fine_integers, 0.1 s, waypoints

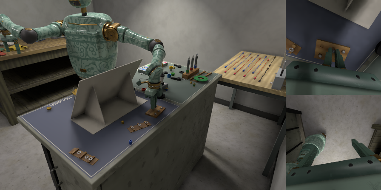R 320 -477 224, 0 0 -100, 0 -100 0, 110. L 335 638 33, -1 0 -100, -99 12 1, 10. Base. Camera 1187 952 578, -81 -36 -46, -41 91 0
32034,-47691,22392,31410,-1,-12,11000,33463,63798,3252,20843,-23421,-134,1030,0,0,0

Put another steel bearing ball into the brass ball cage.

32034,-47683,22380,31408,0,-8,11000,33476,63793,3196,20863,-23512,-99,13,18,-4,0
